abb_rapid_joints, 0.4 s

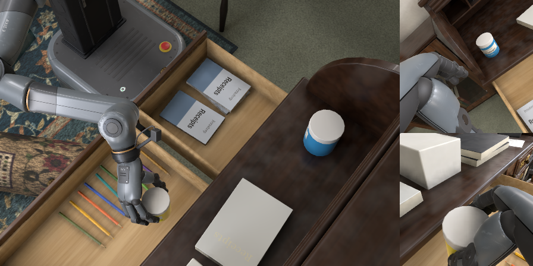R joints 26 74 -27 103 32 -69 118, 665 -454 162, 54 19 -82, 34 -94 0, 55, tips 18 12 124, 27 83 125, 6 85 125, -15 78 121. L joints 107 54 -53 89 -98 102 -123, 508 25 440, 0 0 -100, -100 0 0, 96, tips 17 13 122, 29 -106 123, 6 -107 125, -18 -107 121. Torso joints 397. Camera 991 -674 1417, -27 31 -91, 77 64 -1
T_ROB_R: MoveAbsJ [26.1,74.0,-27.2,103.0,32.2,-69.1,117.7], vmax, fine, tool0;
T_ROB_R: g_MoveTo 55.2;
T_ROB_R: Set_thumb [17.8,12.3,123.7];
T_ROB_R: Set_index [26.8,82.8,124.7];
T_ROB_R: Set_middle [5.6,85.3,124.6];
T_ROB_R: Set_ring [-15.3,77.6,120.7];
T_ROB_L: MoveAbsJ [106.7,54.4,-53.3,89.4,-98.4,102.4,-123.5], vmax, fine, tool0;
T_ROB_L: g_MoveTo 96.0;
T_ROB_L: Set_thumb [16.8,12.6,122.0];
T_ROB_L: Set_index [29.1,-106.0,123.5];
T_ROB_L: Set_middle [5.6,-106.9,124.6];
T_ROB_L: Set_ring [-18.0,-107.0,121.0];
Set_torso [397.0];

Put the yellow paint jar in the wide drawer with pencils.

T_ROB_R: MoveAbsJ [22.2,69.0,-32.0,98.5,23.5,-62.4,122.3], vmax, fine, tool0;
T_ROB_R: g_MoveTo 40.7;
T_ROB_R: Set_thumb [22.0,55.4,110.7];
T_ROB_R: Set_index [24.9,56.6,119.7];
T_ROB_R: Set_middle [5.6,69.4,121.7];
T_ROB_R: Set_ring [-15.6,73.3,120.0];
T_ROB_L: MoveAbsJ [106.6,54.5,-53.3,89.6,-98.4,102.3,-123.3], vmax, fine, tool0;
Set_torso [398.0];
